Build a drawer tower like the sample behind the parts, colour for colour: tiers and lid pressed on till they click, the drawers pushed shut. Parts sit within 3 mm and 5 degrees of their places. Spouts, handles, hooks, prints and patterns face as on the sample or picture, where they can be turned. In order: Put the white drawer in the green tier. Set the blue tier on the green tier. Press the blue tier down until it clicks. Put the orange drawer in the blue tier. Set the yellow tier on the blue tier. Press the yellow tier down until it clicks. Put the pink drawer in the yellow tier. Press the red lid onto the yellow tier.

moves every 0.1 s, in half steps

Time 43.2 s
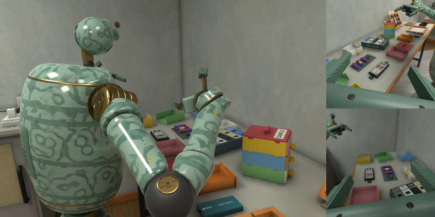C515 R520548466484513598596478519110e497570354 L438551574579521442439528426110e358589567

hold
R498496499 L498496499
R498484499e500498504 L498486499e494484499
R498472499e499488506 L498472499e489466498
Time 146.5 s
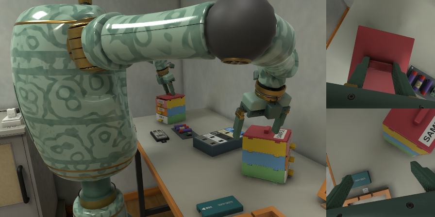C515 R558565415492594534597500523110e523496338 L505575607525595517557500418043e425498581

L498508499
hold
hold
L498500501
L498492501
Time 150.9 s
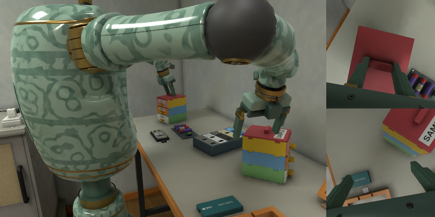C515 R558565415492594534597500522110e523496338 L506576608526595519557501418043e426499581

L495506496
L487504494497500503500
L485500494
L491492495
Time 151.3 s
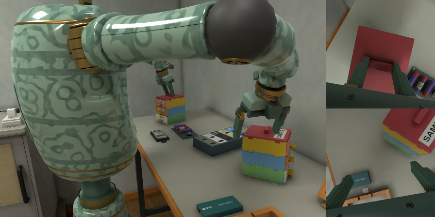C515 R558565415492594534597500523110e523496338 L504576607525595518557501418043e424499581

L497488497
L502484501
L500486500
hold
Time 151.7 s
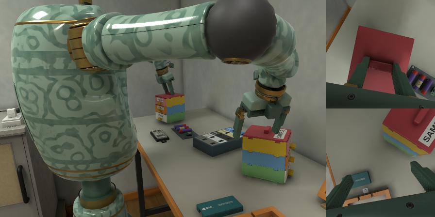C515 R559565415492594534597500523110e523496338 L504574607524595518557500418043e424498581

hold
hold
L499502498
L499506498
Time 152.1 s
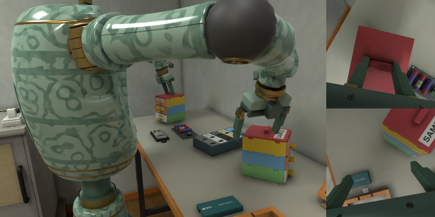C515 R559565415492594534597500523110e523496338 L504574607524595518557500418043e424498581

L500506500
L500506500
L498506499
L498508499
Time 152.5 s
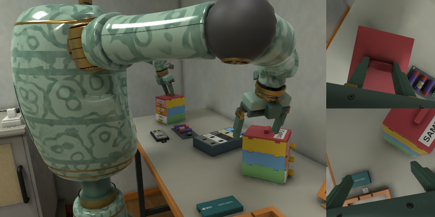C515 R558565415492594534597500523110e523496338 L504576607525595518557501418043e424499581

L498514499
L500522500
L501530502
L503538505
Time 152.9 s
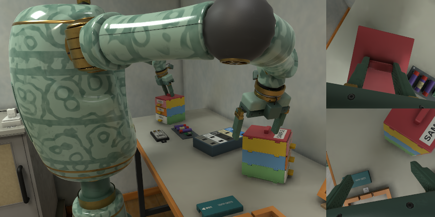C515 R558565414493594535597499523110e523496338 L504576607526595519557501418043e425499581

L503544505
L503504505500500500500
L504506507
hold
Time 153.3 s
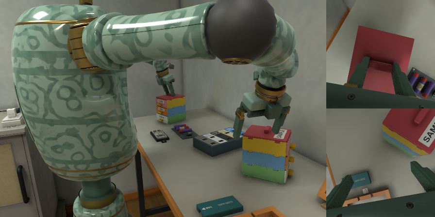C515 R559565415492594534597500523110e523496338 L505576608526595519557501418043e424499581

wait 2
L499506502
hold
L498504499498500501500
L496504499497500503500
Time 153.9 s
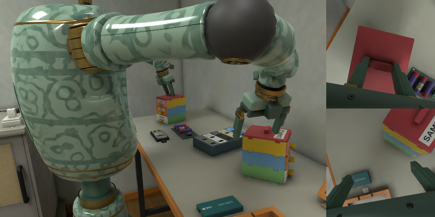C515 R558565415492594534597500523110e523496338 L505576607526595519557501418043e425499581

L494498498
L494492498
L499486498
L501484498
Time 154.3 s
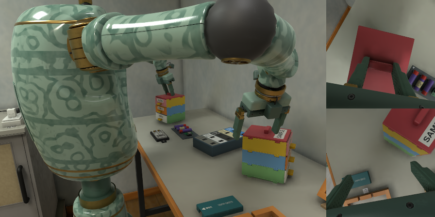C515 R558565415492594534597500523110e523496338 L505574607524595517557500418043e425499581

L501488498
L498492499
hold
hold
hold
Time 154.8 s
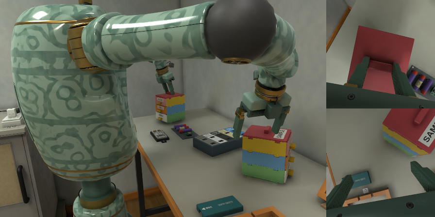C515 R558565415492594534597500523110e523496338 L505573607524595517557500418043e424498581

L501502498
L498508499
L498510499
L498508499
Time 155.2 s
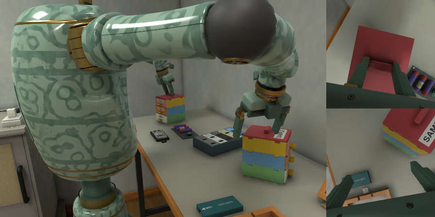C515 R558565415492594534597500523110e523496338 L505576607525595517557500418043e425499581

L501504498
L499506498500500500525
hold
hold
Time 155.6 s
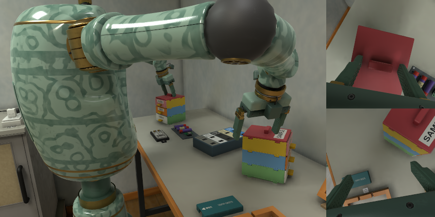C515 R558565415492594534597500523110e523496338 L505576607525595518557501418068e425499581

hold
L499504502
L499498502
L498492501
L491480504
L480472505500500500521
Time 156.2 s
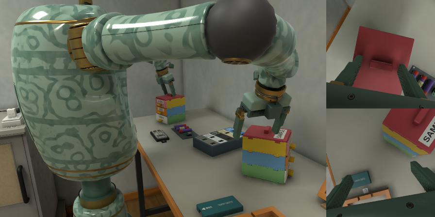C515 R559565415492594534597500523110e523496338 L504574608524595518557500418068e423499581

L460470510
L441472517498500499537
L423480524
L407488528
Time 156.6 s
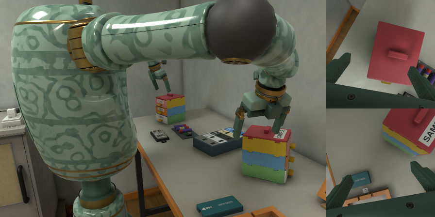C515 R559565415492594534597500523110e523496338 L492568611525595517557500418110e411500580

L400490531
L403492529
L416494525e437520472
L430496520
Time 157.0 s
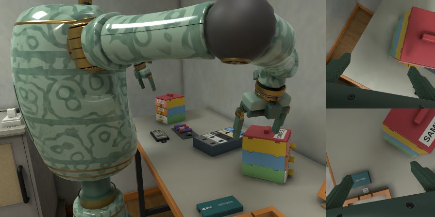C515 R558565415492594534597500523110e523496338 L472566617525595517557499418110e395504574

L452496516
L470498510
L486498505
hold
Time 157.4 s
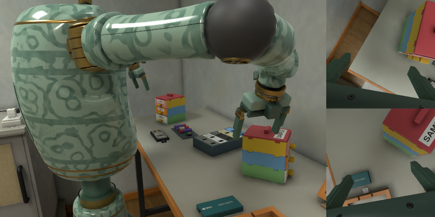C515 R558565415492594534597500523110e523496338 L464566619525595516557499418110e390505572

hold
hold
hold
hold
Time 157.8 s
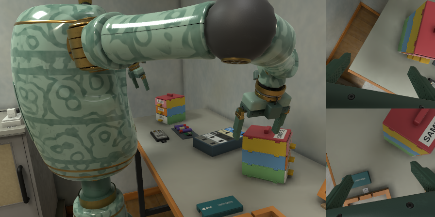C515 R558565415492594534597500523110e523496338 L464566620525595517557499418110e390505572

hold
L498500499
hold
hold
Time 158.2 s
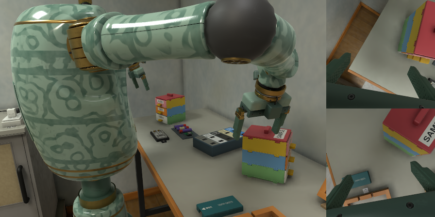C515 R558565415492594534597500523110e523496338 L464566619525595517557499418110e390505572

done
